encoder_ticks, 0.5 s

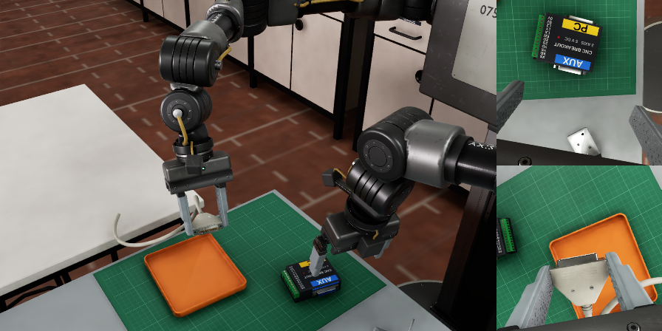R joints 91 27 -97 69 -67 14 59, 652 -191 150, 8 33 -94, 97 -26 -1, 54. L joints 88 10 -97 94 -69 3 69, 487 -3 118, -6 -25 -97, -97 26 0, 110. Torso joints 708. Base. Camera 984 419 752, -47 -67 -57, -82 58 -1
3080,2352,945,2828,1284,2207,2724,54,3049,2159,947,3114,1262,2079,2835,110,708,0,0,2048

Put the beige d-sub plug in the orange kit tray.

3017,2324,925,2750,1339,2193,2673,43,3062,2200,960,3174,1242,2088,2856,110,708,0,0,2048
